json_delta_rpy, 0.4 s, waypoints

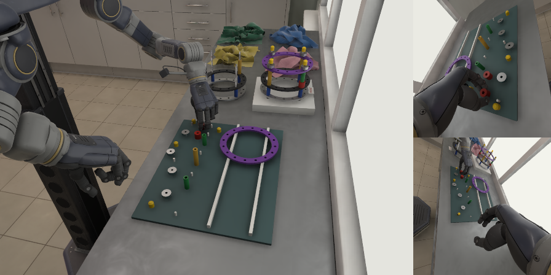R 368 -374 218, 0 0 -100, 57 82 0, 33, tips 14 23 125, 24 71 125, 6 71 126, -10 40 66, -21 39 59. L 422 102 28, 0 0 -100, -57 82 0, 18, tips 15 -29 125, 24 -62 126, 7 -64 126, -10 -40 66, -21 -39 60. Base. Camera 675 -721 641, -22 76 -62, 97 24 -4

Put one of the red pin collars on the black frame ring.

{"right": {"position": {"x": 0.0, "y": 0.1, "z": 0.0}, "thumb": {"thumb_x": 0.1, "thumb_y": -0.4, "thumb_z": 0.0}, "middle": {"middle_x": 0.0, "middle_y": 0.6, "middle_z": 0.0}, "ring": {"ring_x": -0.1, "ring_y": 0.6, "ring_z": -0.7}, "little": {"little_x": 0.3, "little_y": 0.0, "little_z": 0.0}}, "left": {"grip": 0.01, "thumb": {"thumb_x": 0.1, "thumb_y": -3.0, "thumb_z": -0.7}, "index": {"index_x": -0.7, "index_y": 5.3, "index_z": -0.9}, "middle": {"middle_x": 0.0, "middle_y": 6.6, "middle_z": -0.4}, "ring": {"ring_x": -0.1, "ring_y": 0.0, "ring_z": -0.1}, "little": {"little_x": 0.4, "little_y": -0.5, "little_z": -0.3}}}
